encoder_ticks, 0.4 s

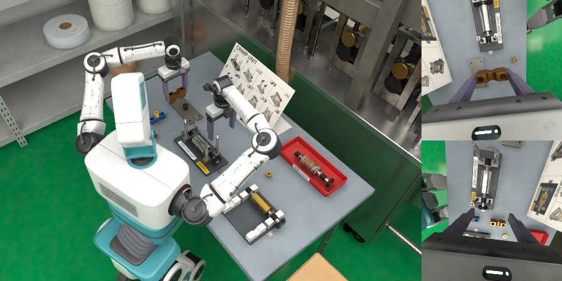R joints 117 20 -100 87 -65 91 -7, 461 -61 200, 0 0 -100, 95 -31 0, 100. L joints 124 34 -112 81 117 -93 114, 509 214 223, 0 0 -100, -95 31 0, 84. Torso joints 338. Base. Camera -440 -624 1422, 53 36 -77, 57 -82 0
3383,2272,906,3039,1313,3078,1973,100,3461,2439,775,2973,3381,988,3347,84,338,0,0,2048

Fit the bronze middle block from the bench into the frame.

3333,2394,854,3134,1243,3020,1932,100,3471,2345,807,3017,3425,1017,3480,74,338,0,0,2048
